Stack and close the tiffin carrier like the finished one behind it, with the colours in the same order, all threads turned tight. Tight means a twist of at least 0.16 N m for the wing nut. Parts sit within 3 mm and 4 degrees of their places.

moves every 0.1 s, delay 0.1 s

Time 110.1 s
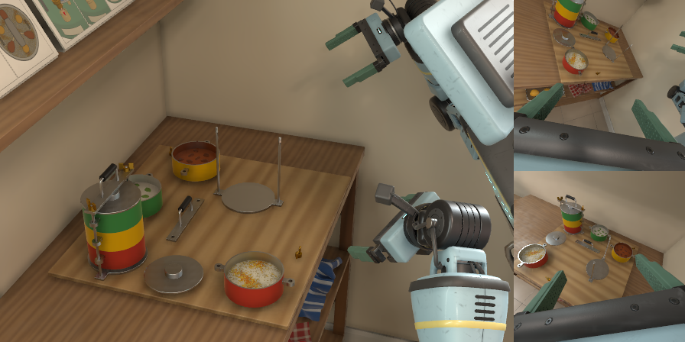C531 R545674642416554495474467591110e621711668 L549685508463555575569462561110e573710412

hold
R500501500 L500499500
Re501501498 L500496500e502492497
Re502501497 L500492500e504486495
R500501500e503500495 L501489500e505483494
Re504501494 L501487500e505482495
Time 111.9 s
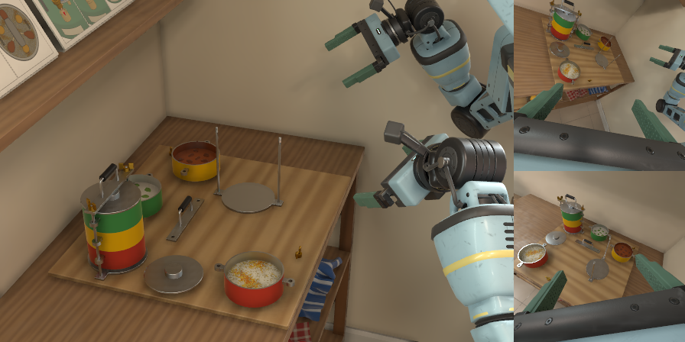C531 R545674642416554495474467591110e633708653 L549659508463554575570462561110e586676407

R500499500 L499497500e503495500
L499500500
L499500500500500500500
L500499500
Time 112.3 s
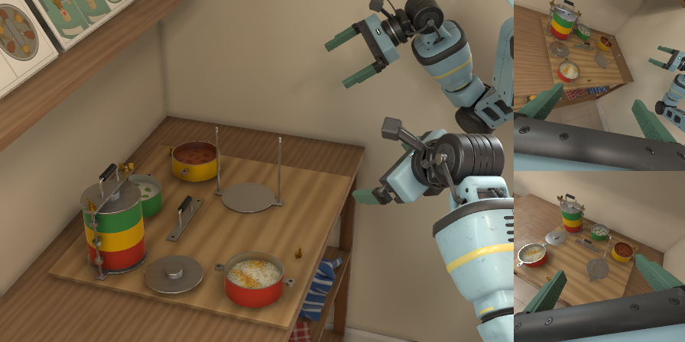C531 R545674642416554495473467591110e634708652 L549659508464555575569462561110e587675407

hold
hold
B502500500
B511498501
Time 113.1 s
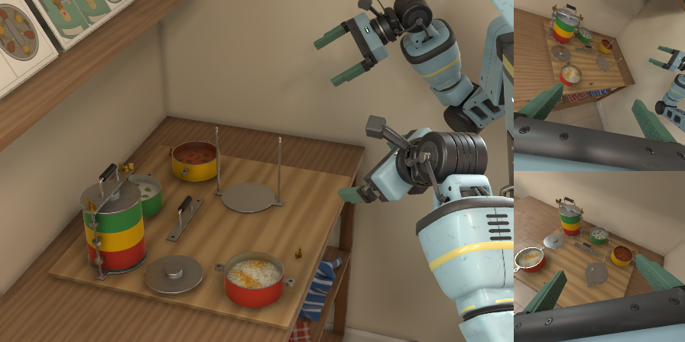C531 R532674643416554495473467591110e617708654 L537658509463554575569462562110e572674409

B554491505
B547492504
B536494503
B522497502
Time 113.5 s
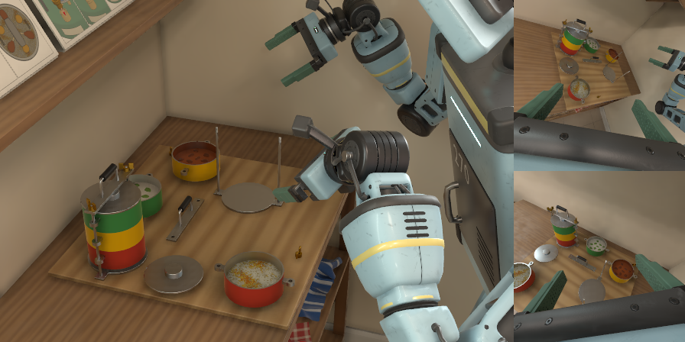C531 R507674644416554493472467590110e594708656 L513659511462555575568462563110e553674411

hold
hold
hold
hold
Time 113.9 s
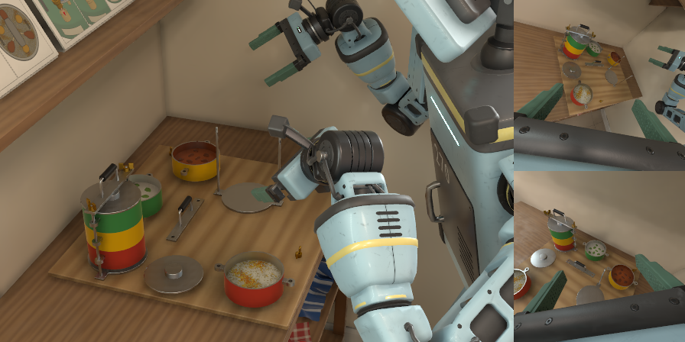C531 R504674644416554493472467590110e592708656 L511658511462554575568462563110e551674411

hold
hold
hold
hold
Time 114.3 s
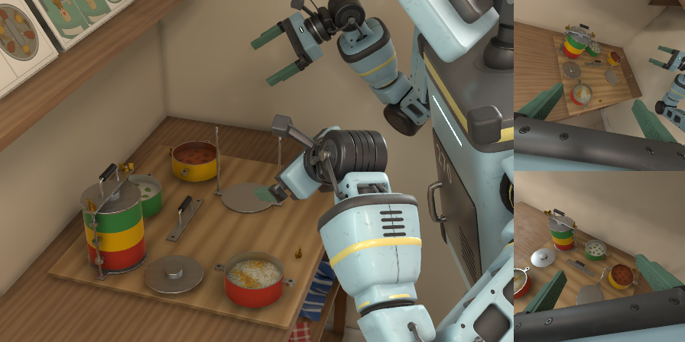C531 R504674644416554493471467590110e592708656 L510659511462555575568462563110e551674411

hold
hold
R494507497500500499460
R489514494499499498460
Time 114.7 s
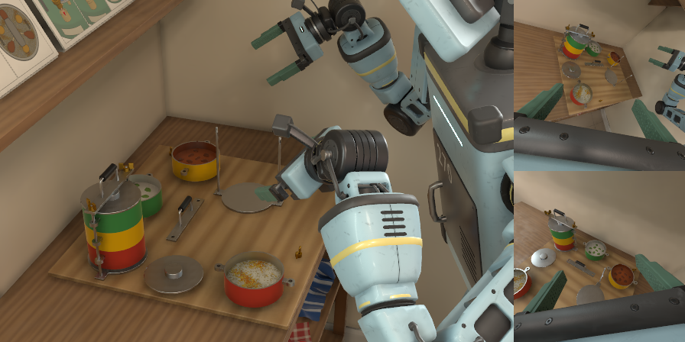C531 R503674644416554493472467590110e592708656 L511658511462555575568462563110e551674411

R484521490498499496460
R481526486498499495460
R480532480498499494460
R482536474497498494465
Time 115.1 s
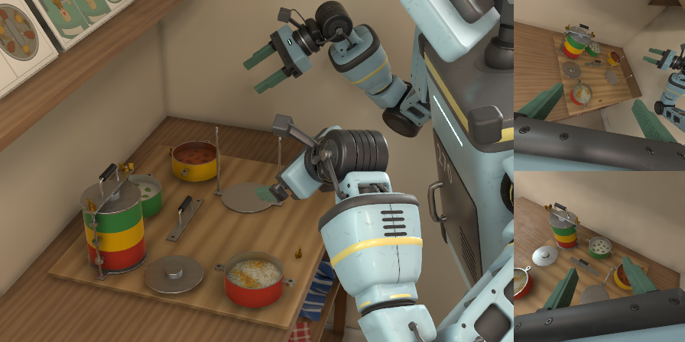C531 R496684639420559491468472590056e590709655 L511658511462555575568462563110e551674411

R486538469497498494500e493511488
R491537465498498493500e493513486
R496536462498498493500
R499534461498499493500
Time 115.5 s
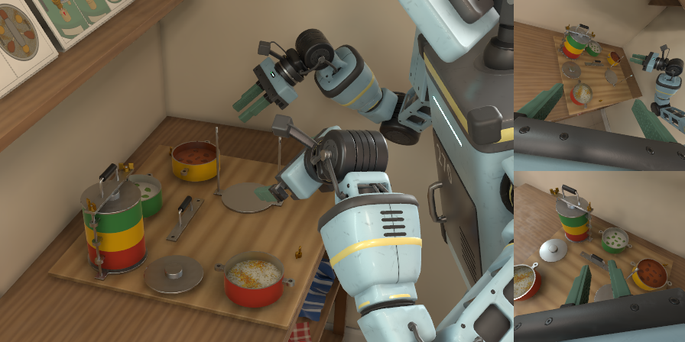C531 R491701625427567486463478590029e587714649 L511658511462555575568462563110e551674411

R501534461497499493500
R501534460497498493500
R501534460498498493500
R501534460498498493500e494515477
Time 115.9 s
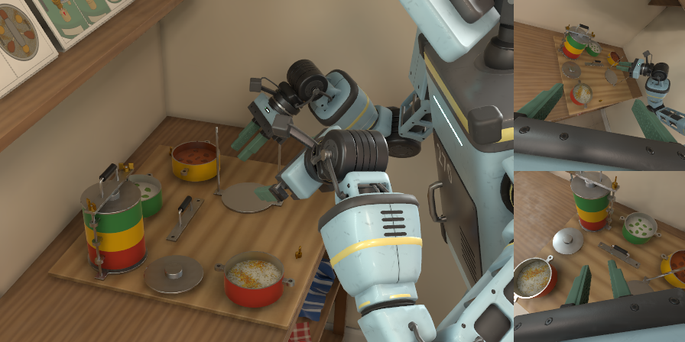C531 R491716607435574482459486590029e585719642 L511658511462555575568462563110e551674411

R501534460498498493500e495515475
R501533461498498493500e495513476
R501533462498498493500
R501532463498498493500
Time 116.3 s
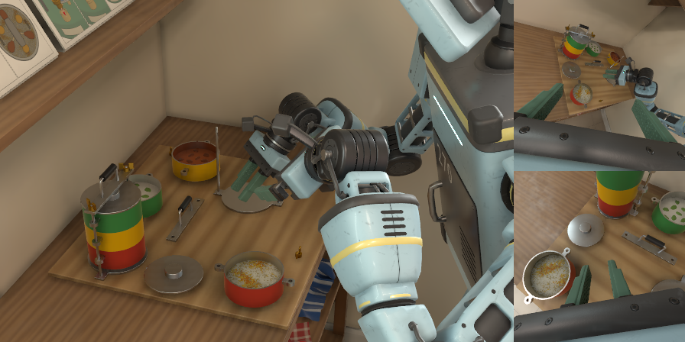C531 R492731590444580478456493589029e582725631 L511658511462555575568462563110e551674411

R501527468498499495500
R501522474499499496500
R501516481499499496500
R501510487
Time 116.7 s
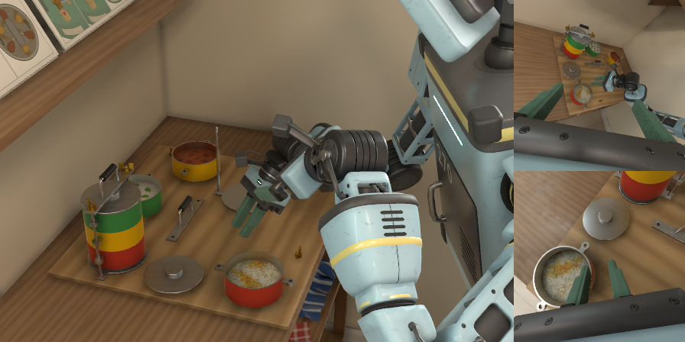C531 R492742577450583475454499589029e580728624 L511658511462555575568462563110e551674411

R501505494
R500502499
hold
R500500500
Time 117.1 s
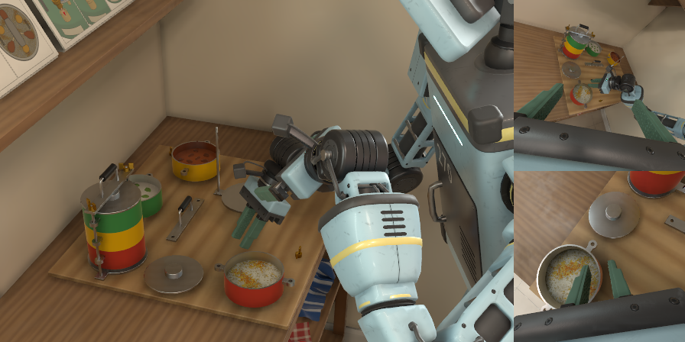C531 R493744575451584475454500589029e581728623 L511658511462555575568462563110e551674411

R500501500
R502508499500501499500
R503515498500502499500
R501518497
R498517497
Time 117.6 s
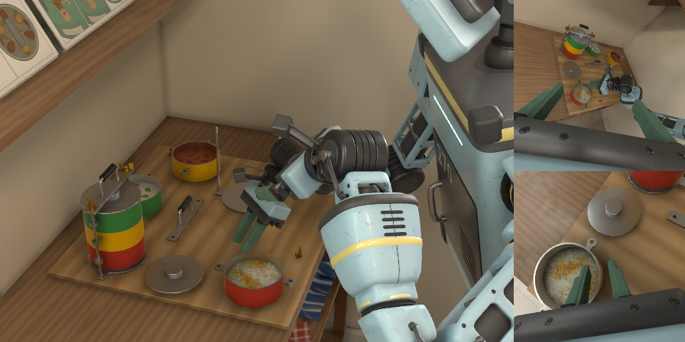C531 R493749574452584476455500589029e583729622 L511658511462555575568462563110e551674411

R496513497e503503493
R497509498e502503494
R498505499
hold
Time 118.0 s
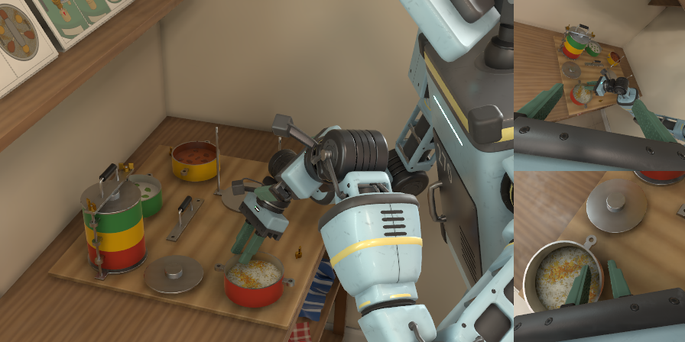C531 R492754573452584476455500589029e583730620 L511659511462555575568462563110e551674411

hold
hold
R500500500500500500472
hold
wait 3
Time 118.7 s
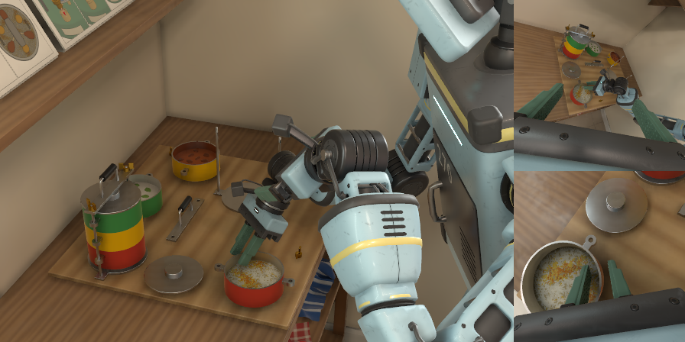C531 R492754573452584476455500589025e583730620 L511658511462555575568462563110e551674411

hold
hold
hold
R500499500
R500493500
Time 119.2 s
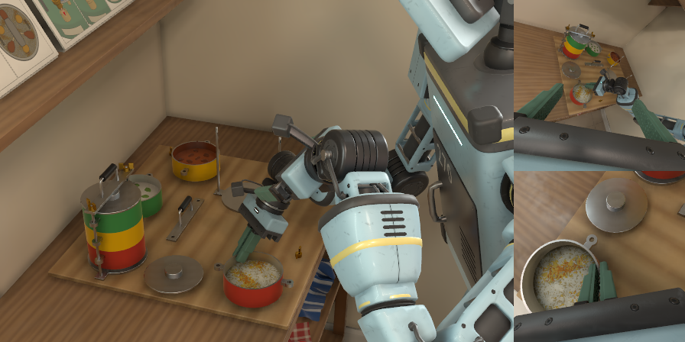C531 R492754573452584476455500589005e583730620 L511658511462555575568462563110e551674411

R500487500
R500484500
R501486500
R501492500
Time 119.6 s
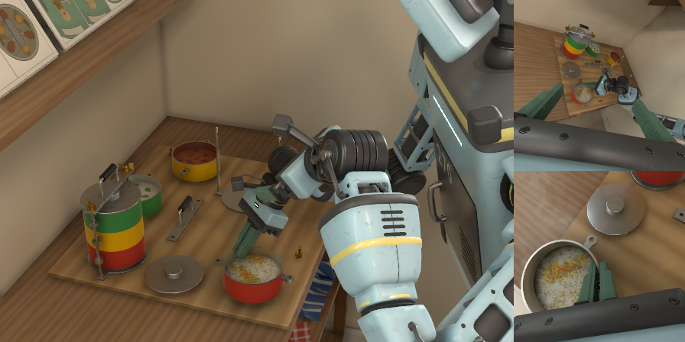C531 R492749573452584476455499589005e581729620 L511658511462554575568462563110e551674411

R500497500
hold
R500499500499500500500
R500498501
R500493507
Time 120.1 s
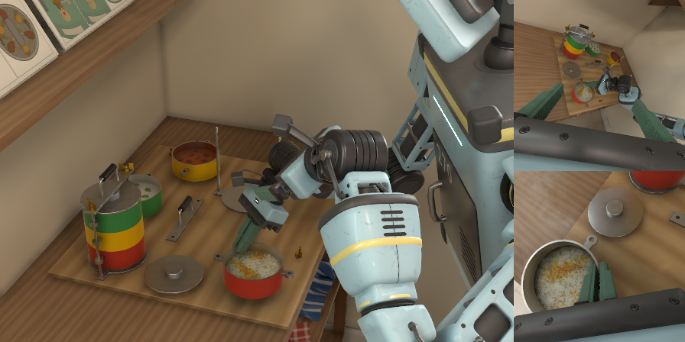C531 R492748573452584476455500589005e581729621 L511658511462555575568462563110e551674411

R499487515
R498481523
R498476529
R497470535499501500500
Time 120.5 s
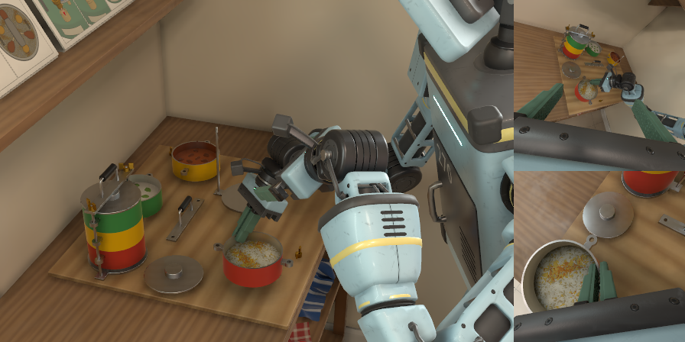C531 R491742581452584476455500589005e580726627 L511658511462554575568462563110e551674411

R497467539e494488521
R497466541e493486521
R497466542e492484523
R496465541499500500500e491483523
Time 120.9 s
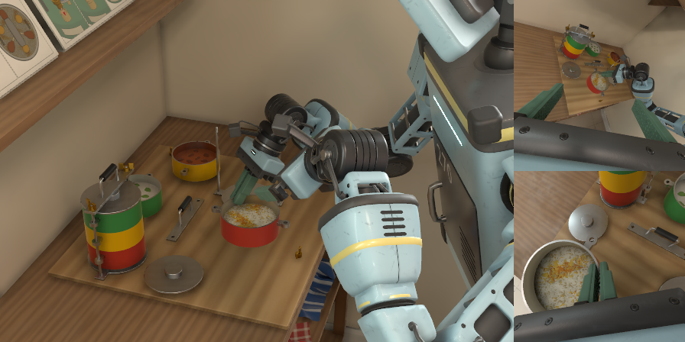C531 R490727598451584476456500590005e577720637 L511658511462554575568462563110e551674411

R496466541e491482521
R496465542e492481521
R497466542500499500500e495474528
R498469543e500470532
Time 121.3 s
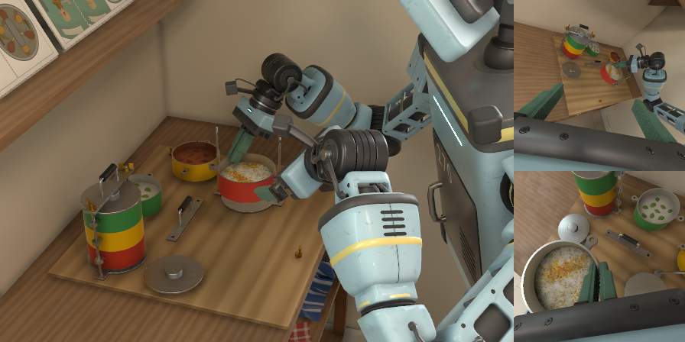C531 R488713616452584475455501589005e573711648 L511658511462554575568462563110e551674411

R500470545
R502475547499500500500e508474526
R504480548e513473526
R506484550e513479521
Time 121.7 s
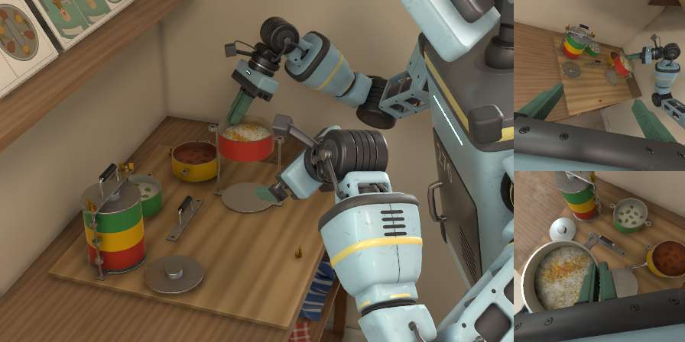C531 R488701636452584474454501589005e577699660 L511659511462555575568462563110e551674411

R508489551e511485514
R508497552500499500500e510490510
R505502551e508491507
R502516546e505496504
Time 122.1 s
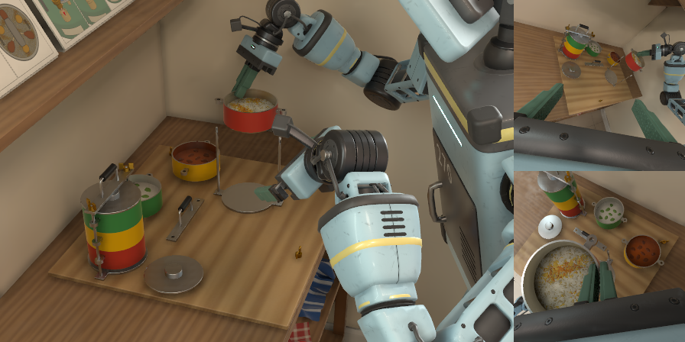C531 R491697659452584474453500588005e581693664 L511658511462554575568462563110e551674411

R498523540499500500500e502499501
R495529530
R493527520
R494523512500500499500
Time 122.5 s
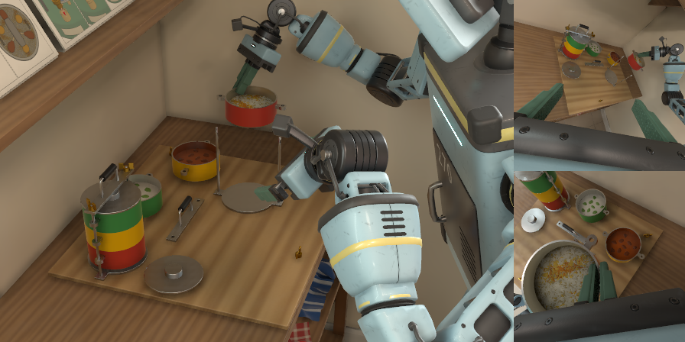C531 R489708675452583473453501588005e581694664 L511658511462555575568462563110e551674411

R495516507
R497508503
hold
hold
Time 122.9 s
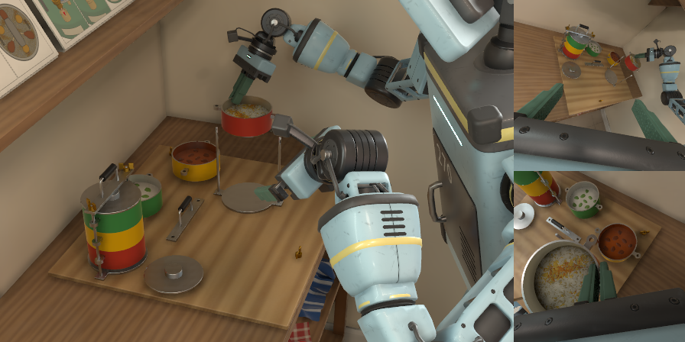C531 R487714678452584474453501588005e580694664 L511658511462555575568462563110e551674411

R501499499
R501499498
R501499492
R501498484
R501498476e502510495
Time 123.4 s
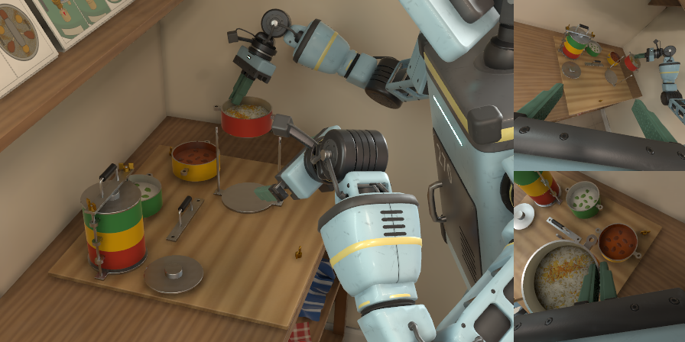C531 R488714675452584474453501588005e581695664 L511658511462555575568462563110e551674411

R501498471e502511493
R501499470499499500500
R501498473
R501502480
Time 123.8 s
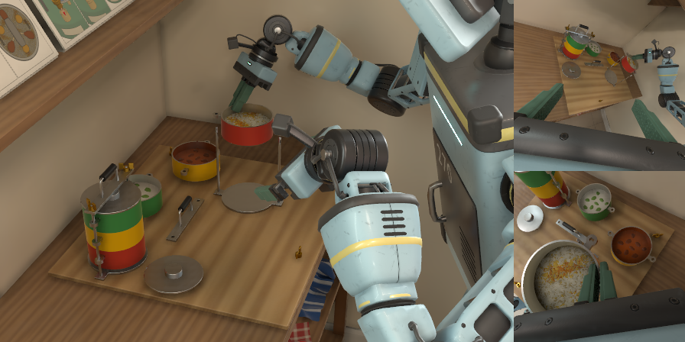C531 R488713663452584474452501588005e583699661 L511658511462554575568462563110e551674411

R501501487
R501504493
R500506498
R500507500
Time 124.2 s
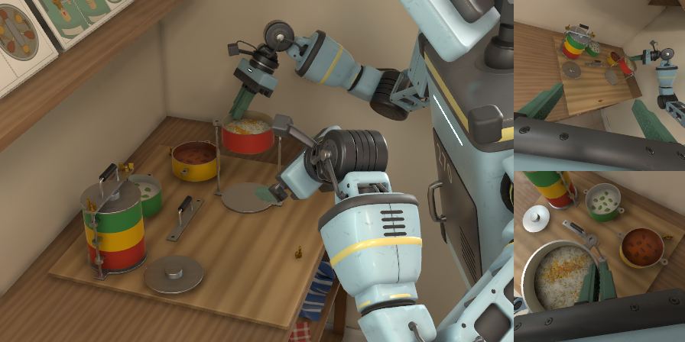C531 R488715658452584473452501588005e583701660 L511658511462555575568462563110e551674411

R501507500
R501505500500500499500
hold
hold
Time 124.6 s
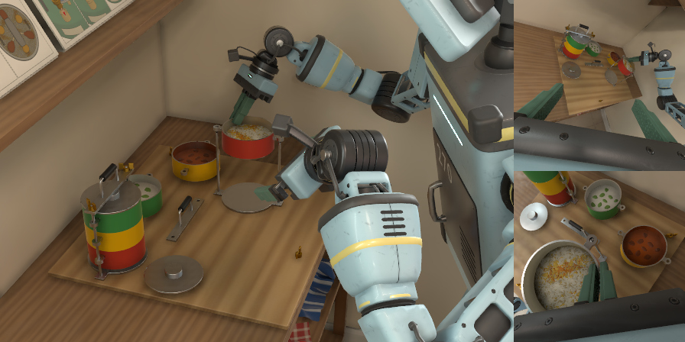C531 R488718658453584473452501588005e584701660 L511658511462555575568462563110e551674411

hold
R500505500
R500513500
R500521499e503511493
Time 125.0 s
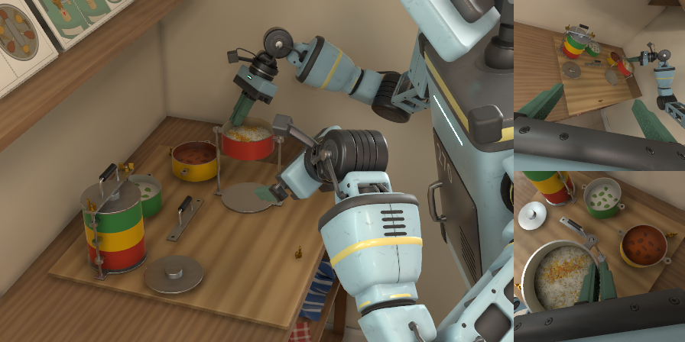C531 R488721659453584474452501588005e584702659 L511658511462555575568462563110e551674411

R500526500e504513491
R500533500
R500536500
R500537500
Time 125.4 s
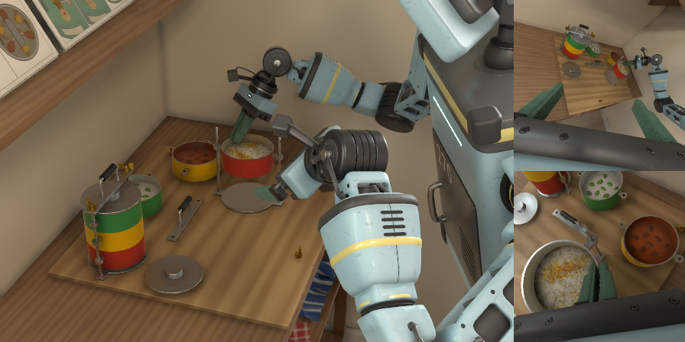C531 R488735659453584474452501588005e586708655 L511658511462555575568462563110e551674411

R500534500
R501528500e502510490
R501523499
R500516500
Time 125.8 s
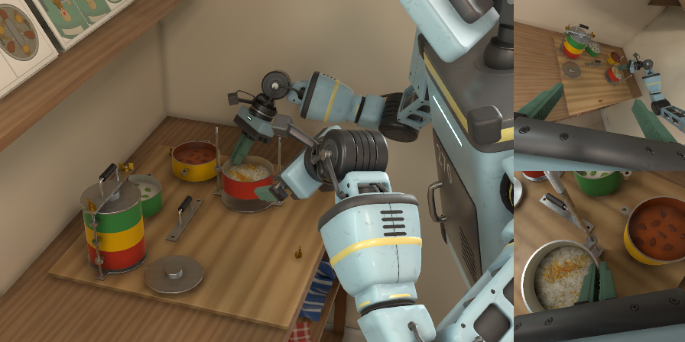C531 R488748659452584474452501588005e587712652 L511658511462555575568462563110e551674411

R500512500
R500508500
R500507499
hold
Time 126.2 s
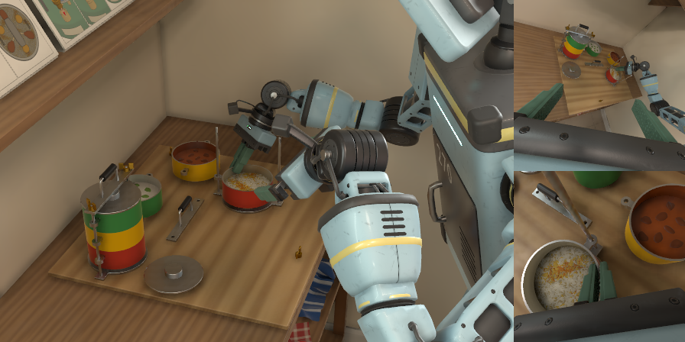C531 R488752659453584474452501588005e587713651 L511658511462555575568462563110e551674411

hold
hold
R500503499500500500521
hold
hold
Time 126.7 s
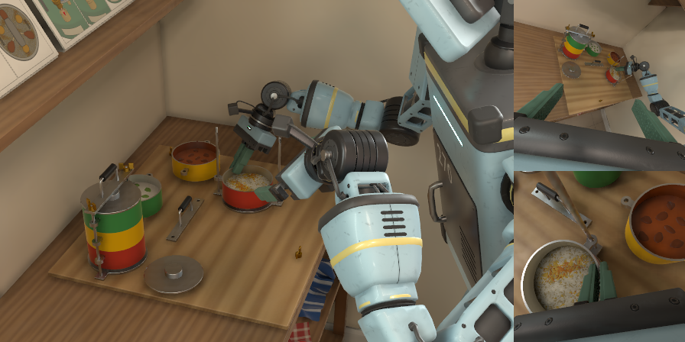C531 R488753659452584474452500588016e587713651 L511658511462555575568462563110e551674411

hold
hold
hold
R502493501500500500503
R503485502500501500500
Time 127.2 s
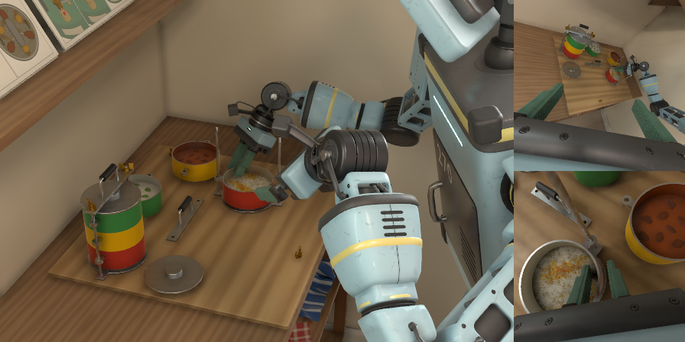C531 R488753658453584474452501588026e587713651 L511658511462555575568462563110e551674411

R501478507500507500500
R498478512500514499500
R491479520500524498500e494499500
R486483526500533497500e486501496
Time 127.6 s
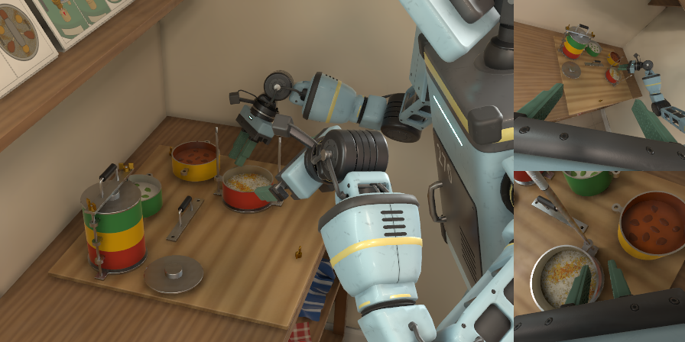C531 R488744663450584481466501594029e587711652 L511658511462554575568462563110e551674411

R483491531500539497500e480502493
R482498534501541497500e474501490
R484506534500541497500e472498491
R485510531500539498500e475489501
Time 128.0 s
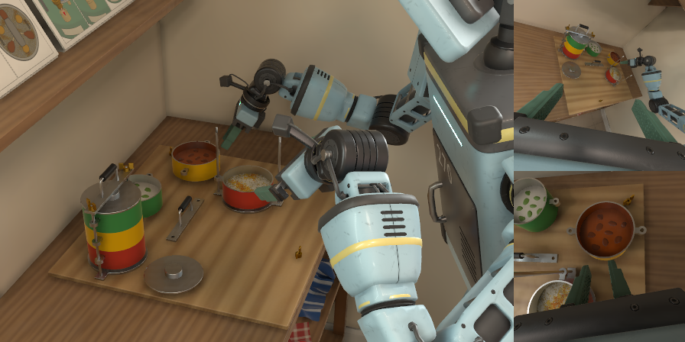C531 R480741676451587511524501597029e577711649 L511658511462554575568462563110e551674411

R488512526500533498500e479484507
R491509522499527498500e480483507
R494506516499520499500e484486505
R496505510500513499500e489489503
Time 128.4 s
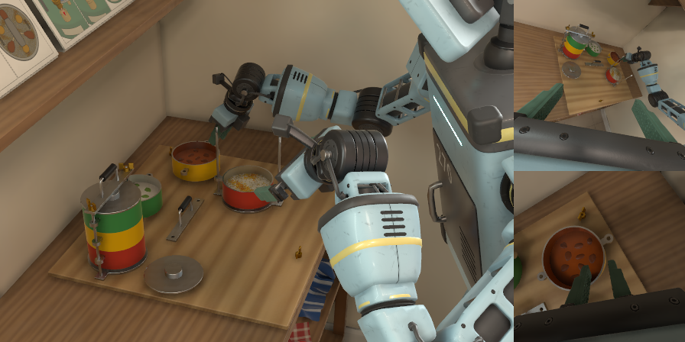C531 R475745687464588530565501576029e568704651 L511658511462555575568462563110e551674411

R498502505500507500500e495494502
hold
R501501500
hold
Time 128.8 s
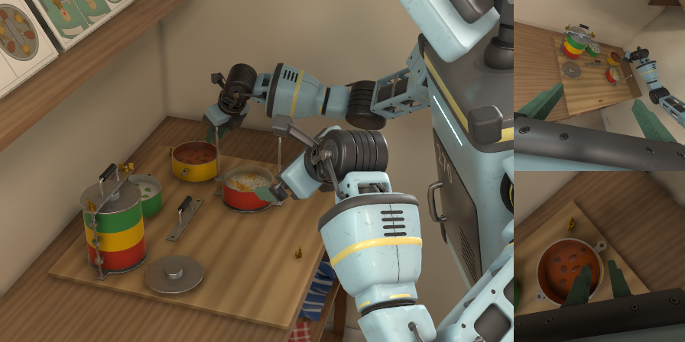C531 R474746689467589533572501570029e567703652 L511658511462555575568462563110e551674411

R500501500
R498507502501500500500e498497502
R496513504e497494503
R496515504e496493504
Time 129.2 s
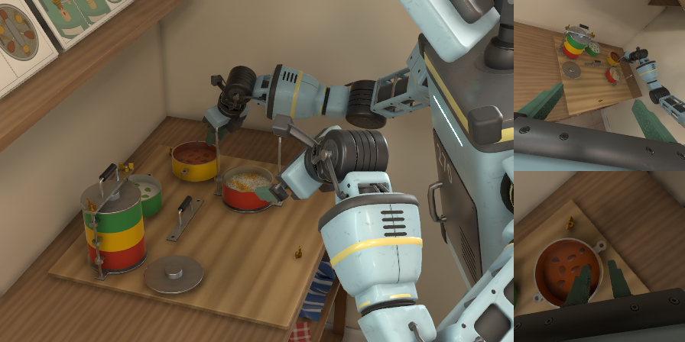C531 R474749690467588534572500570029e566701653 L511658511462554575568462563110e551674411

R496514503e496494503
R498511503e497495502
R498507502e497496502
R499504501
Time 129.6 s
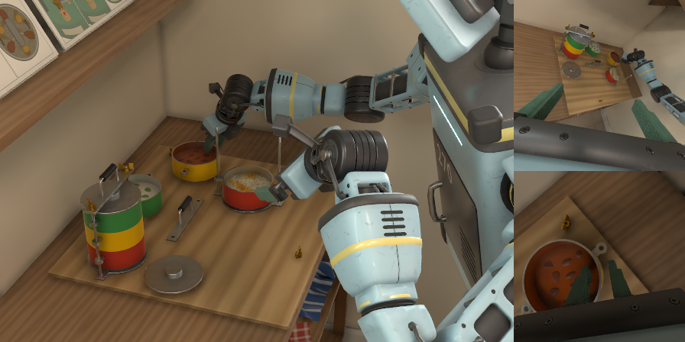C531 R472754691467588534572500570029e565699654 L511658511462554575568462563110e551674411

hold
hold
hold
R500500500500499500472
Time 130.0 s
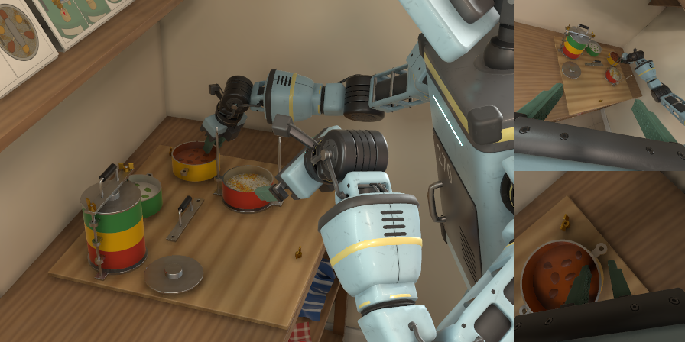C531 R472755691467588534572500570029e565699654 L511658511462555575568462563110e551674411

hold
hold
hold
R500498500
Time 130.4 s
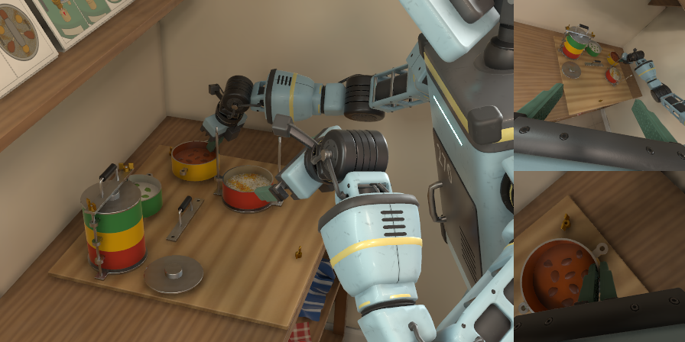C531 R472755691467588533571500570005e565699654 L511658511462555575568462563110e551674411

R500491500
R500482501
R500477504500495500500
R501477506500490500500
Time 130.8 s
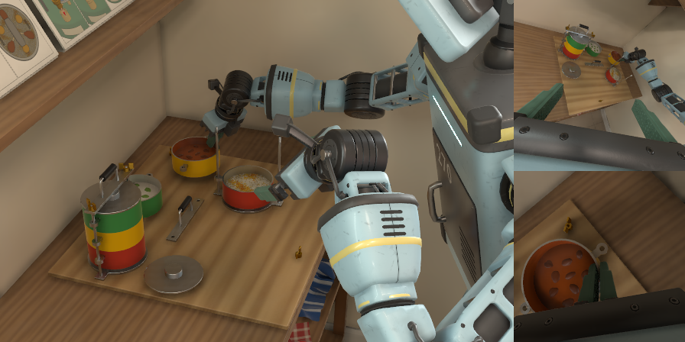C531 R472749692467588533569499573005e565697656 L511658511462555575568462563110e551674411

R502478509500486501500
R502478510500483501500
R501478510499482501500
R500478508499483500500
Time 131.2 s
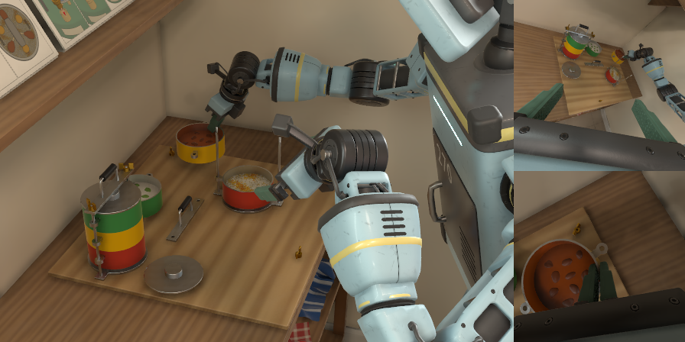C531 R473740696460588524549499587005e569691661 L511658511462555575568462563110e551674411

R501478507500483500500
R501478506500482501500
R502479505499482501500
R503479503499483500500
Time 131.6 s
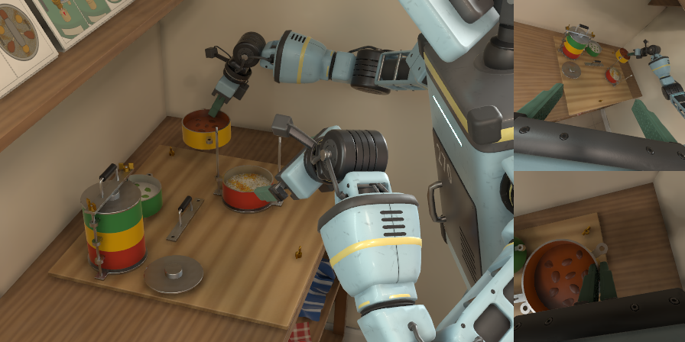C531 R473730698455588512524499597005e570686665 L511658511462555575568462563110e551674411

R503479500500483500500
R504480498499482500500
R505481495499482500500
R505481492499483501500
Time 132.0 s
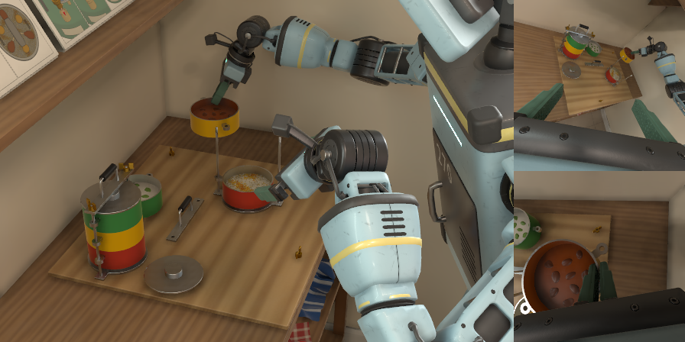C531 R475722698454589499497500600005e571681667 L511658511462555575568462563110e551674411

R506484489500483500500
R507486486500482500500e502498502
R507489483499482500500
R508491481499483500500
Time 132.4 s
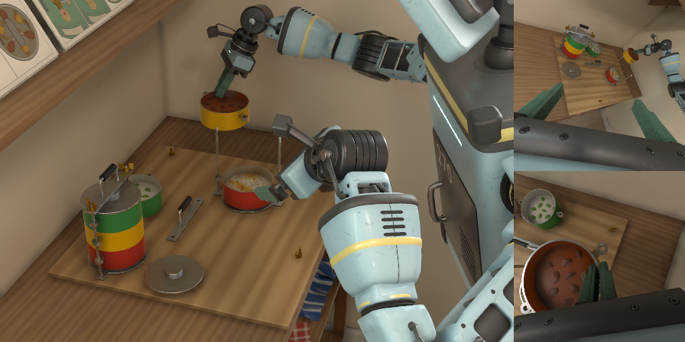C531 R478716692456589487470499595005e572680668 L511659511462555575568462563110e551675411

R507491480499483500500
R507493478499482500500
R507496477499483500500
R507497477499484500500
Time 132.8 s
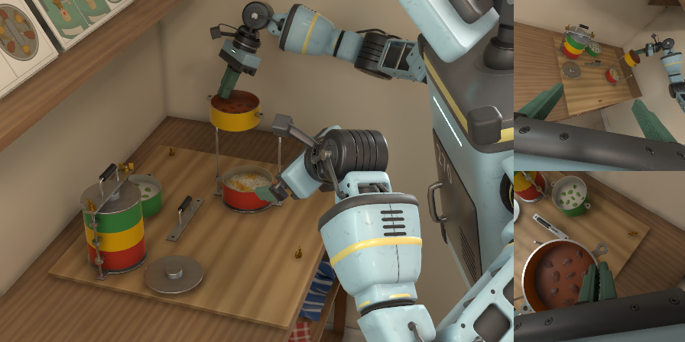C531 R481714683460588475446499584005e574679669 L511658511462555575568462563110e551674411

R506498479499486499500
R505499482500488499500
R503499486500491500500
R502499491499494500500
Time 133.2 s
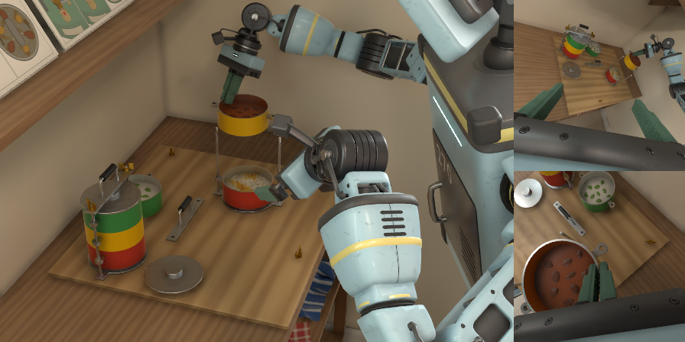C531 R483713675466589469432499573005e574679669 L511658511462555575568462563110e551675411

R502499496
hold
R501499500499500499500
hold
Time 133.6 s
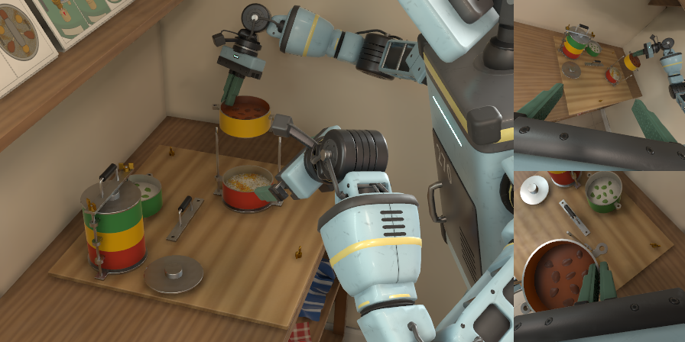C531 R483713674467589467430500571005e574679669 L511658511462555575568462563110e551674411

hold
R501499492
R501499484
R502500477499499499500
